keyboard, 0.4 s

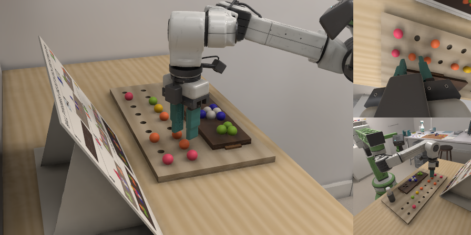R 24 470 897, 1 100 0, -70 0 72, 35. Camera 532, 1 44 90, 100 -1 0

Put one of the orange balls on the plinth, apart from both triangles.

> f2 s1
